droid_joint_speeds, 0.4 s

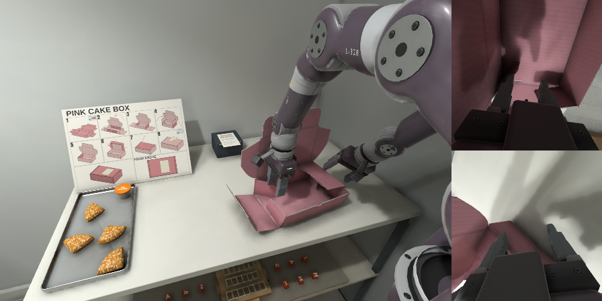R joints -9 26 97 24 -32 0 80, 537 -116 933, 54 9 -84, -52 -75 -41, 74. L joints -8 57 23 70 -1 29 -79, 521 127 939, 2 1 -100, -100 -5 -2, 47. Torso joints 879. Base. Camera 33 424 1418, 82 -22 -53, -26 -96 -1

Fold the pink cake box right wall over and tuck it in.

[-0.01, 0.09, 0.00, -0.13, -1.39, 0.00, 1.09, 0.32, 0.00, 0.04, -0.09, 0.07, 0.00, -0.01, 0.00, 0.51, -0.002, 0.000, 0.000, 0.000]
